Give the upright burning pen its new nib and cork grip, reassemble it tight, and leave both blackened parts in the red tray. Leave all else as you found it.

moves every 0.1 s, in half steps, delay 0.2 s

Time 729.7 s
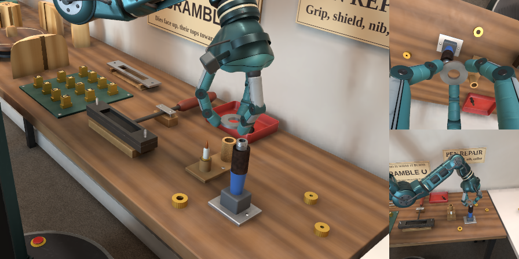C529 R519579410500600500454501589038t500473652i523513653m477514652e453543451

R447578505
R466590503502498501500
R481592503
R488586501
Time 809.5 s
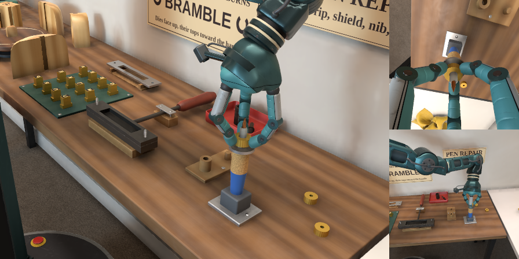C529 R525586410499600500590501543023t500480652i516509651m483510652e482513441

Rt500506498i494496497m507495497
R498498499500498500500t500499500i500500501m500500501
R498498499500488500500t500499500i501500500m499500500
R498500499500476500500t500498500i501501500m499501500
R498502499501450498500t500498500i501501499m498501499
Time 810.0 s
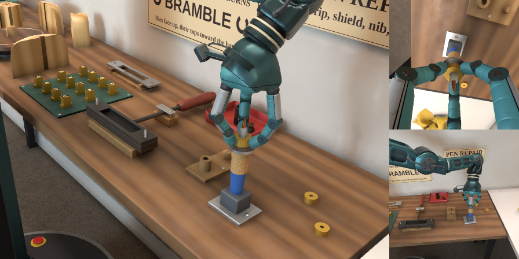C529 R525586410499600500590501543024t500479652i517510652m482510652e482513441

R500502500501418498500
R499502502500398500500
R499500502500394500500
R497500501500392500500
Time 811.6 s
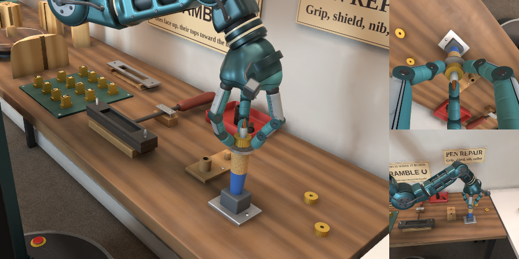C529 R525586410500600500419500559033t500475652i521512652m479512652e453542449

R500500500502504501500t500504500
R500500500500512500500t500499500i496498500m503498500
R499500502500526500500t500499500i500500501m503498500
R499502502500558500500t500503499i497498499m502499499
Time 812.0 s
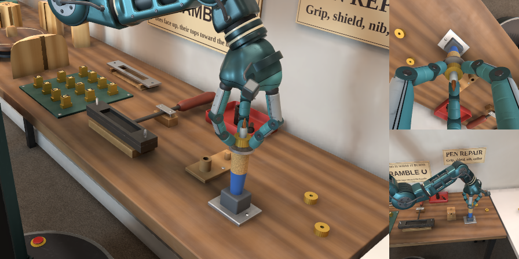C529 R525586409499600501420499560027t500478652i519511652m481511652e453542449

R500502500500590500500t500510497i490494495m509495496
R501500498497606501500t500515494i484491491m514492492
R500500500499608502500
R502498501499608502500t500514493i485491491m516491491
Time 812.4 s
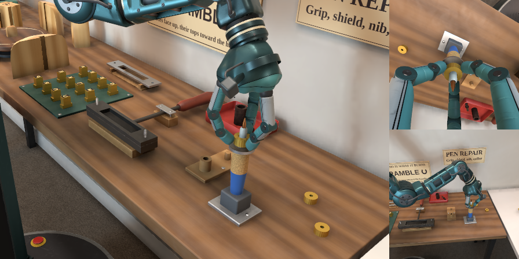C529 R525586410500600501449499586025t500478653i517510652m482510652e456540450

R500498500499608502500t500515493i483490490m517490490
R500498500498608499500
R500498500498606499500
R500498500499602502500
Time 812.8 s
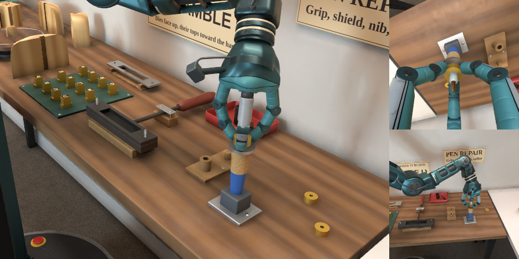C529 R525586410499600501525499597023t500480652i516509652m483510651e468532449

R500498500502596501500
R498498499500566500500
R498498499500530500500
hold
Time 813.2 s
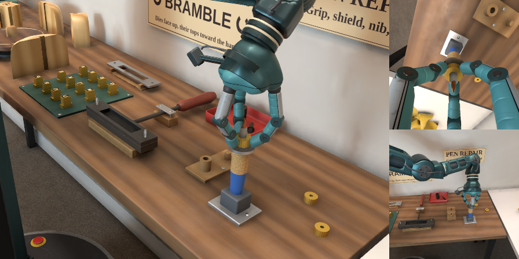C529 R525586410500600500584500554023t500480652i516509652m483510651e479517443

hold
Rt500514494i484492492m515491492
R498498499500496500500t500506498i493496497m507496497
R498498499500486500500t500499500i500500501m500500501
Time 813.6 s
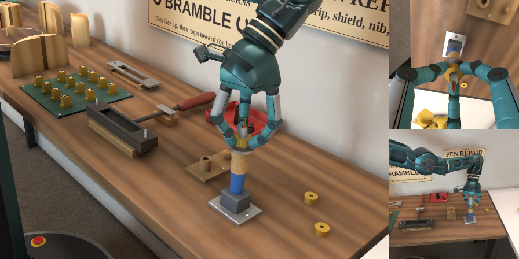C529 R525586410500600500591500542023t500480652i516509652m483510651e481513441

R498498499500470500500i501500500m499501500
R500500500500438500500t500498499i501501499m499501499
R499502502500410500500t500498500i501501499m498501499
R499500502500396500500t500498500
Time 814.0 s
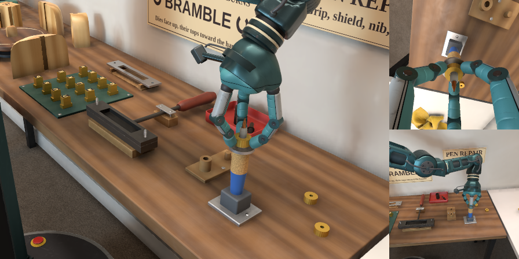C529 R525586409500600500586500552026t500478652i518510653m482511652e480516442

R499500502500394500500
R498500499500392500500t500499500i502501500
R498500499501392498500t500499500m499501501
R498500499501392498500i502501500
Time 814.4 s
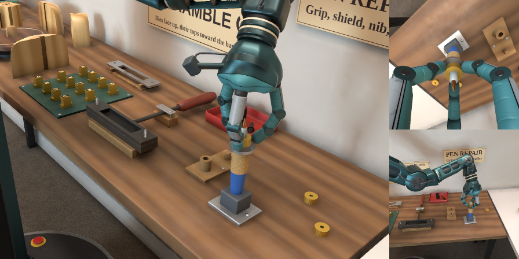C529 R525586410499600501532499595030t500476652i519511652m480512651e469531448

R498500499500394500500t500499500
R498500499500394500500m499501500
R500500500501400498500
R501500498499436497500
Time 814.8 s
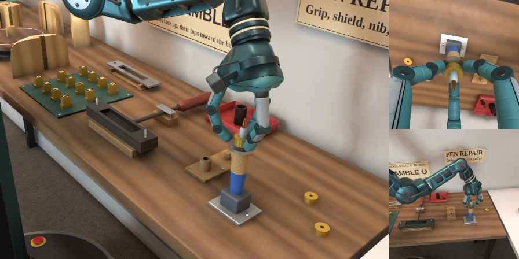C529 R525586410499600501455499589033t500475652i521512652m479512652e457540450

hold
hold
hold
Rt500504500i497498500m503498500
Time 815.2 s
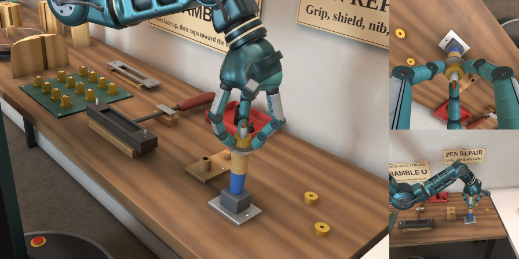C529 R525586409500600500419500558034t500475652i521512652m478513652e453542449

R497500501
Rt500504500i497498500m503498500
R500500500502504501500t500504500i496498500m504498500
R500500500500512500500t500499500
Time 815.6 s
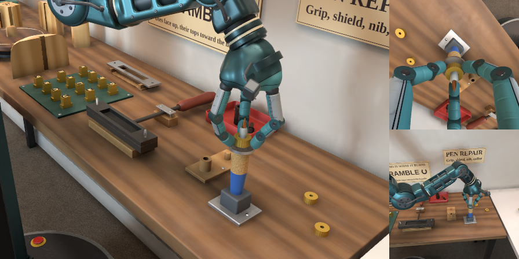C529 R525586410500600500419500559029t500478652i520511652m480512652e453542449

R500500500500528500500t500499500i501500500m501499500
R499502502499560502500t500506498i493496497m507496497
R502500501499590502500t500513495i487492493m513492493
R502500501499604502500t500516493i483490491m517490491
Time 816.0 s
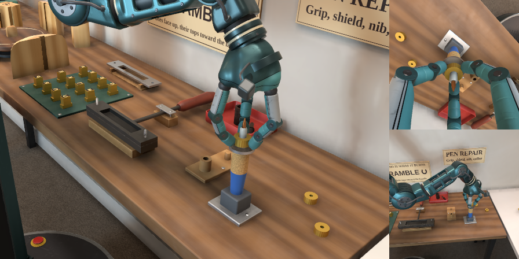C529 R525586410500600500425500567027t500477653i518511653m482511653e453542449

R500500500500606500500t500516493i483490490m518490490
R500500500498608499500
R500498500497608501500t500515493
R500498500499608502500
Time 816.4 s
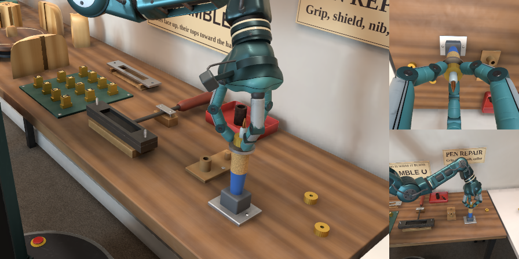C529 R525586410500600501486499599023t500479652i516509652m483510652e461537450

R500500500500608500500
R500498500500604500500
R500498500500598500500
R498498499499566502500
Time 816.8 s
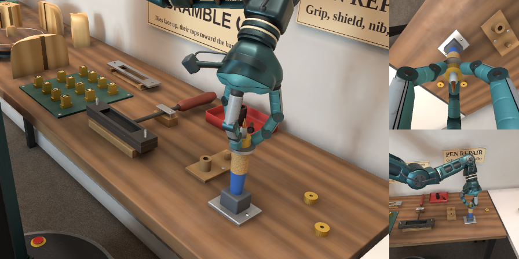C529 R525587410500600500560500580023t500479652i516509651m483510652e474525446

hold
R498498499500506500500
hold
hold
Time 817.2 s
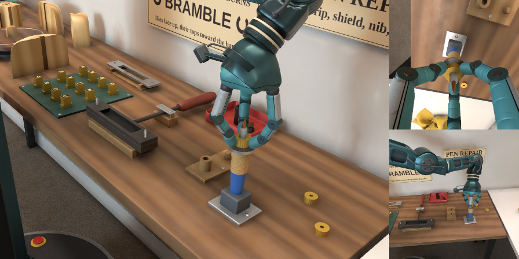C529 R525586410499600500590501543023t500480652i516509651m483510652e482513441

R498500499502498501500t500513494i486492492m515492492
R498500499502494501500t500505498i494497497m506496497
R498498499500486500500t500499500i501500500m499500500
R497498501500470500500
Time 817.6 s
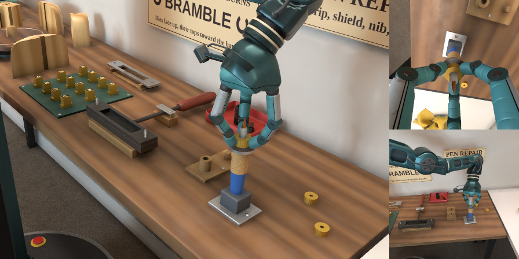C529 R525586410500600500591500542023t500480652i516509651m483510652e482512441

R499500502500438500500t500498500i501500500m499501500
R500500500501410498500t500498500i501501500m499501500
R498500499501396498500t500498500i502501500m498501500
R497500501500392500500
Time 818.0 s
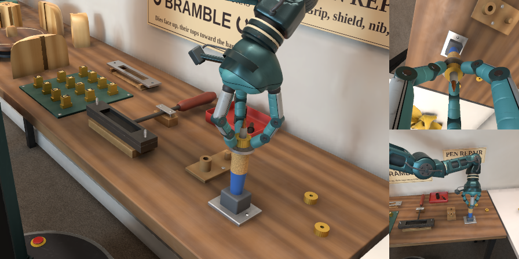C529 R525586410499600501578500563027t500477653i518511652m481511652e478519444

R499502502498392499500
R500500500500394500500
R498500499500394500500i501501500m499501500
R498500499501394498500t500499500
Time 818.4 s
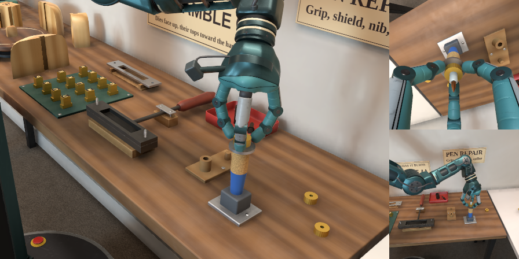C529 R525586410499600501522499598031t500476653i520511652m480512652e466534450

R498500499501394498500
R499500497501400498500i501501500
R501500498498436499500
R500500500500476500500
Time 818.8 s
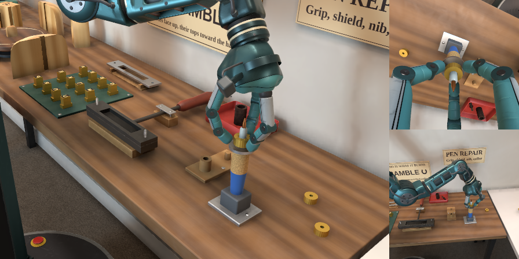C529 R525586410499600501439499579033t500475653i521512652m479512652e455541450

R499500502500496500500
hold
hold
Rt500503500i498499500m502499500
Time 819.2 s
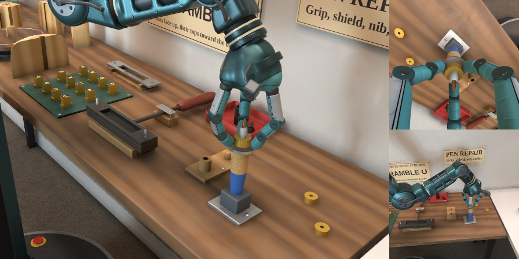C529 R525586410500600500419500559034t500475653i522513652m478512652e453542449

Rt500505500i496498500m504498500
R500500500502502501500t500505500
R500500500502504501500t500505500i496498500m504498500
R500500500500512500500t500500499i496498500m504498500
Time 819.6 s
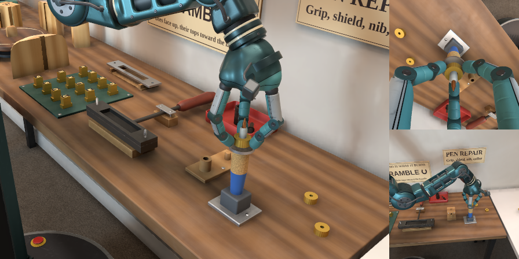C529 R525586410500600500419500559029t500478653i520511652m480511652e453542449

R500502500500526500500t500502499i499500500m501499500
R499502502500558500500t500507497i493496496m508496496
R500500500499590502500t500514495i486492493m514492492
R500500500499606502500t500518492i482489489m519489489
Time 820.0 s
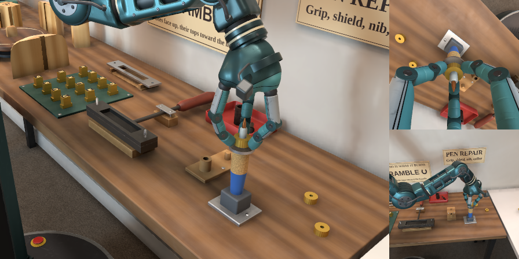C529 R525586410500600501429499570026t500478653i518510653m482510653e454542449

R500500500499608502500i483490490
R500500500498608499500t500516493
R500500500498608499500
R500498500499608502500
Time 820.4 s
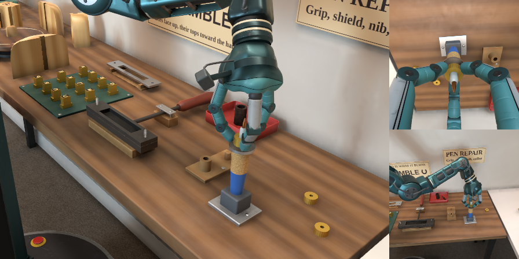C529 R525587410500600501496499600023t500480652i517510651m483510652e462537450

R502498501501606503500
R500500500499604502500
R500500500500596500500
R500498500500566500500
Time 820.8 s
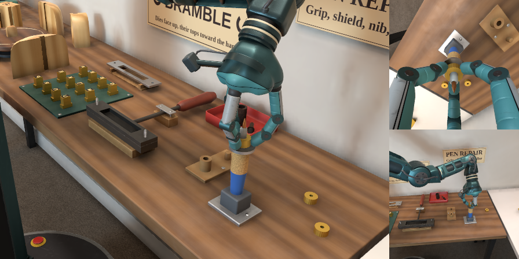C529 R525587410500600501568500573023t500480652i517510651m483510652e474525446

hold
R500498500500506500500
hold
hold
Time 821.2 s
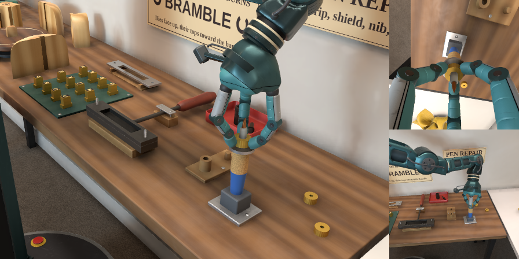C529 R525587410500600500591500542023t500480652i517510651m483510652e482512441

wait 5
Rt500510496i490494495m511493494
R500498500500496500500t500502499i498499499m502499499
R500498500500486500500t500499500i501500500m499500500
R500498500500470500500t500498500i501501500m499501500
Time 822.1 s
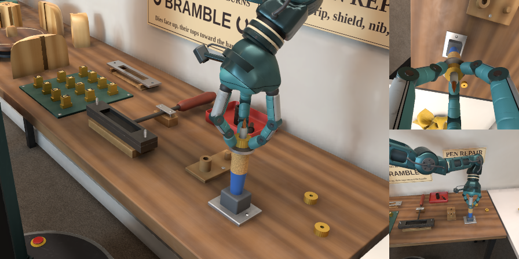C529 R525586410500600500590500543023t500480653i517510652m483510652e482513441

R500500500500438500500t500498500i501501500m498501500
R502500501501410498500t500498500i502501500m498501500
R499500502500396500500t500498500m497501500
R497500501500394500500t500498499i502501499
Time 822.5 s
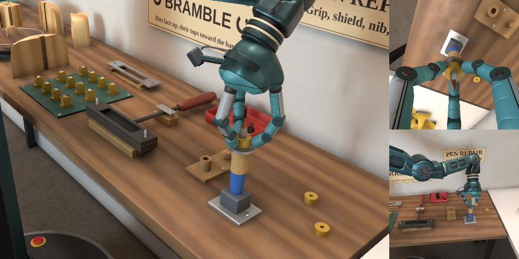C529 R525586409500600501572500570028t500477653i519511652m481511652e478519444

R497500501500394500500i501500500
R498500499500392500500
R498500499500392500500i501500501
R498500499501394498500m499500500
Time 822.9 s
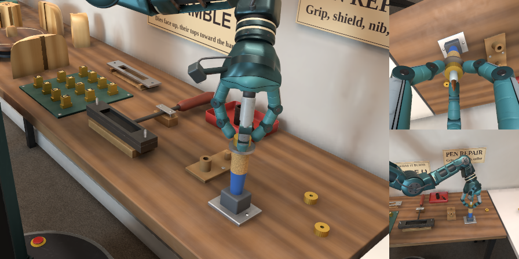C529 R525586410499600501502499600033t500475652i521512652m479512652e466534449

R498500499501394498500
R500500500501400498500
R501500498498436499500
hold
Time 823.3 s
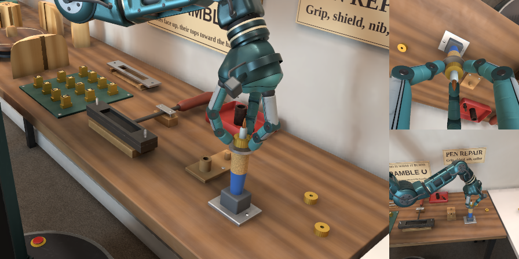C529 R525586410499600501432499573034t500475652i522513653m478512652e455541450

R500502500500496500500
hold
hold
R497500501
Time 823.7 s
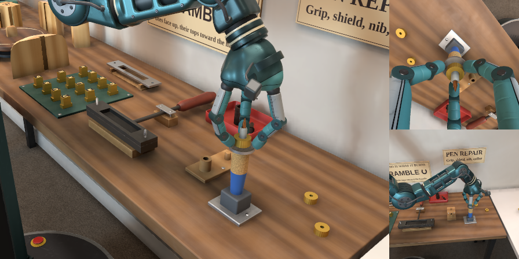C529 R525586409500600500419500558034t500475652i522513653m478513652e453542449

hold
Rt500504500i496497500m504498500
hold
R500500500500502500500i495497500m504498500
Rt500504501i498499500m504498500
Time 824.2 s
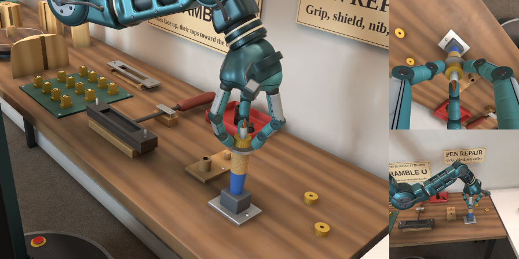C529 R525586410500600500419500558033t500475652i521512653m479512652e453542449

R500500500500508500500t500504500i500500499m504498500
R500500500500518500500t500502499i495497498m504498498
R500500500502542501500t500507496i488493494m510494494
R499500502502576501500t500510495i484491492m514492492
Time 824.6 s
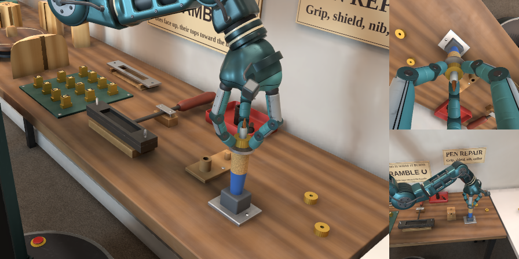C529 R525586410500600500421500561026t500479653i519511653m482510653e453542449

R500500500500598500500i485492493
R500500500497606501500t500511495
R502500501499608502500t500512495i484491492m515491492
R502500501499608502500t500513494i483490491m517490491
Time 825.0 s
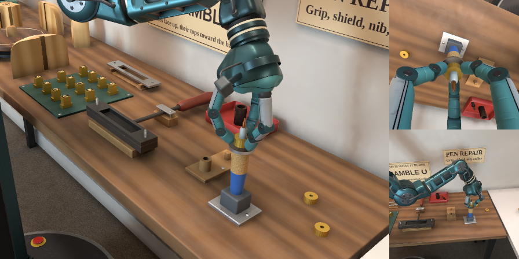C529 R525586410500600501458499591023t500479652i517510652m483510652e457540450

R500498500499608502500t500514493i482489490m518490490
R500498500500608500500
R500500500500604500500
R500498500499600502500
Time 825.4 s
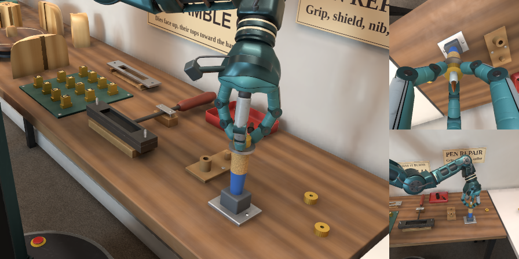C529 R525586410500600501535499594023t500480652i517510652m483510652e469530448

R500498500499584502500
R500498500500548500500t500513494i483490491m517490491
R500498500500516500500t500509496i488492494m512493494
hold
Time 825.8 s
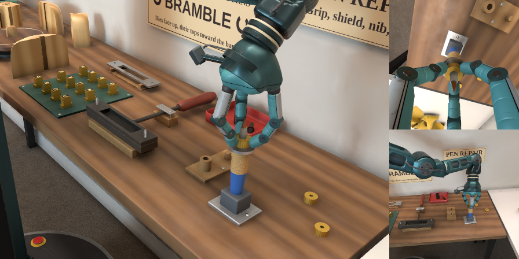C529 R525586410500600500587500549023t500480652i517510652m483510652e481515442

hold
Rt500506497i491495496m508495496
R500500500500496500500t500502499i498499499m502499499
R500500500500486500500t500499500i501500500m499500500
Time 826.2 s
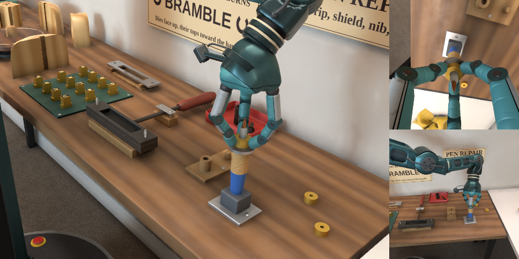C529 R525586410500600500591500542023t500480652i517510652m483510652e482512441

R499500502500470500500t500499500i501501500m499501500
R499500502500440500500t500498500i501501500m498501500
R500500500501410498500t500498500i502501500m498501500
R500500500501396498500
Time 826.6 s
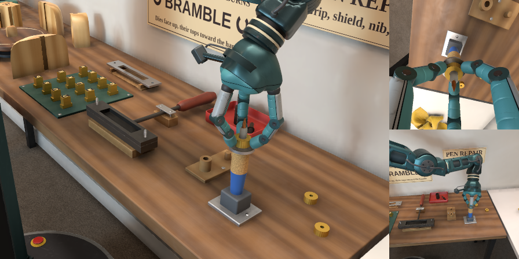C529 R525586410500600501585500552027t500478652i518511653m482511652e480516442

R497500501500394500500
R497500501498394499500i502501500m499501500
R498500499500392500500m498501500
R498500499500392500500t500499500
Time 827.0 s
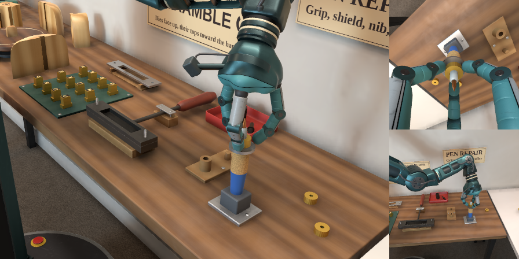C529 R525586410500600501531499595031t500476652i520512653m480512652e469531448

R498500499501394498500
R498502499501394498500
R498500499499400497500
R501500498498436499500
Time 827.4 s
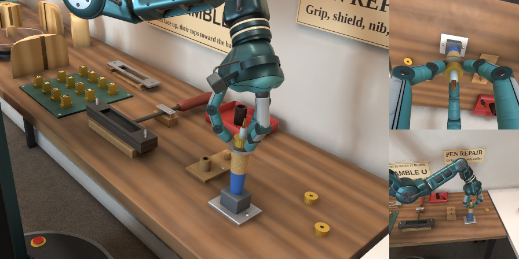C529 R525586410499600501455499589033t500475652i522513653m478512652e457540450

R501500498500476500500
hold
hold
hold
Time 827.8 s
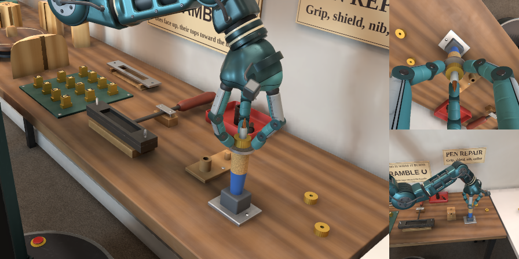C529 R525586409500600500419500559034t500475652i522513653m478513652e453542449

hold
R497500501
R497502501
hold
hold
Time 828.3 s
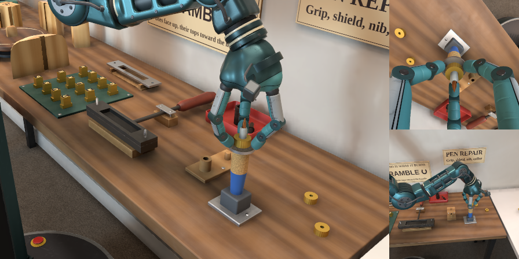C529 R525586410500600500419499559034t500475652i522513653m478513652e453542449

hold
Rt500504500i495497499m504498500
hold
Rt500504500i495497500m504498500
R500498500500504500500t500499500i496498500m504498500
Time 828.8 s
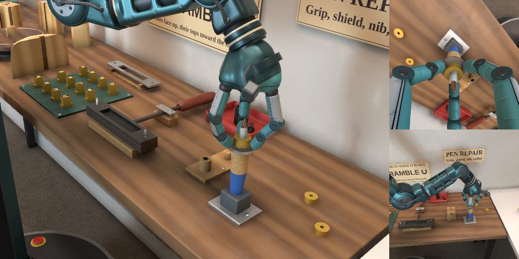C529 R525587410500600500419499559033t500476652i521512653m479512652e453542449

R500498500500512500500i501500500m504498500
R500500500500528500500t500505498i494497497m505497497
R502500501500560500500t500514494i483490490m516491490
R502500501500588500500t500518492i478487487m521488487
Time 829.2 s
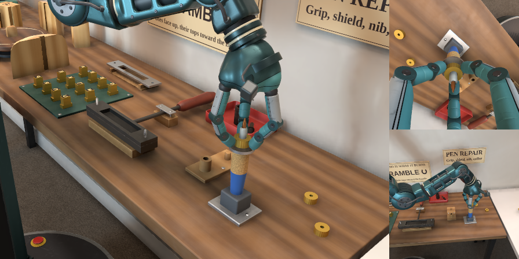C529 R525586410500600501422499562027t500477652i518510653m482510653e453542449

R503500499497604501500i480488488
R501498498497608501500t500519492i478487487m522487487
R500498500500608500500t500520490i475486484m525486484
R501498498500608500500t500519491i477487486m523487486
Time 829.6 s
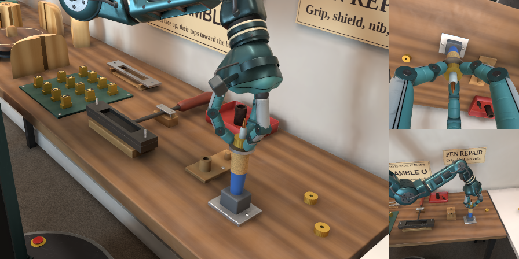C529 R525587410500600501467499594023t500479652i516509652m483510651e459539450

R501498498499608502500t500516493i481489489m520489489
R501498498499608502500
R501498498500602500500t500518491i478488486m522487486
R501498498500596500500t500521489i474486483m526485483
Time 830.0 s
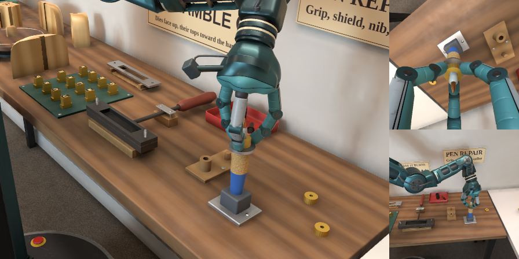C529 R525587410500600501544500590022t500480652i516509652m483510652e471529448

R499498497500568500500t500523488i473485482m527484482
R498498499500530500500t500520490i475487485m524486485
Rt500521489i473485482m527485483
Rt500521488i472485481m527485482
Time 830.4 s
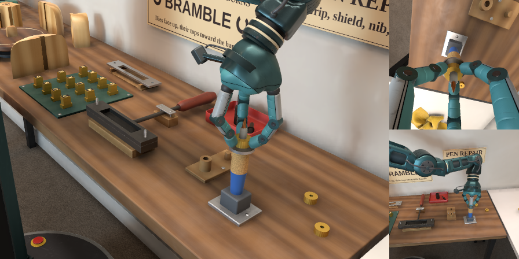C529 R525587410500600500589500545022t500480652i516509652m484509652e481514441

Rt500520490i475486484m525486484
Rt500509496i488493494m512493494
Rt500499500i500500501m500500501
R498500499500490500500t500499500i501500500m499500500
R498500499500478500500t500498500i501501500m499501500
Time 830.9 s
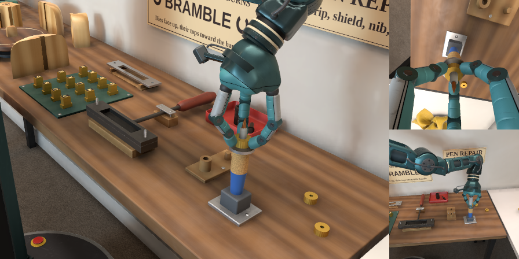C529 R525587410500600500590500543022t500480652i516509652m483510652e481513441

R500502500500450500500t500498500i501501499m499501499
R500502500500420500500t500497500i501501499m499501499
R499500502500402500500
R499500502500396500500t500500499
